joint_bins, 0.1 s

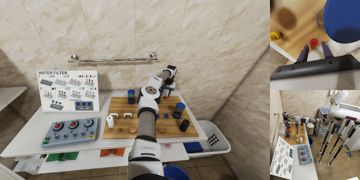R joints -20 92 101 38 80 85 -16, 940 14 862, -1 0 -100, 3 100 0, 44. Torso joints 631. Base. Head 20 39. Camera 250 29 1433, 73 27 -63, 34 -94 0

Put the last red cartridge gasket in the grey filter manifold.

127 127 129 131 129 126 126 103 128 128 128 128 128 128
